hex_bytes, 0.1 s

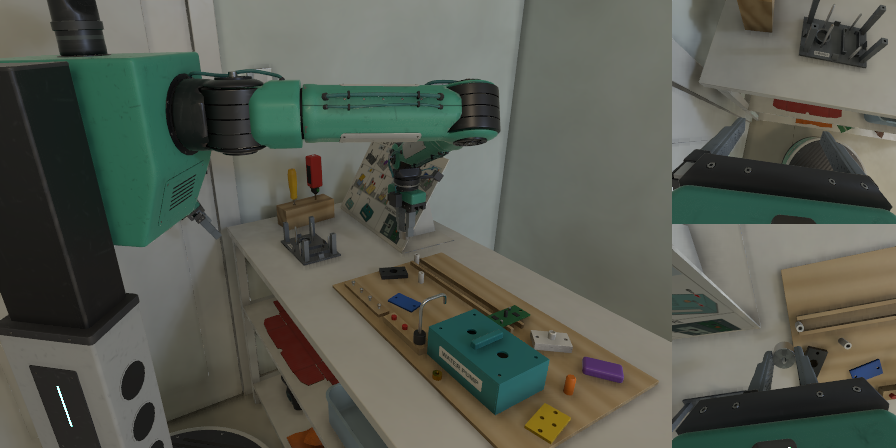R 175 507 1121, 0 100 -1, 47 -1 -88, 30. L -379 514 1191, 46 85 24, 46 0 -89, 110. Base. Camera 610, -1 40 92, 100 3 0

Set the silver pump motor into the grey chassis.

71C6E17EC800800800D06800800800800800800000800800800
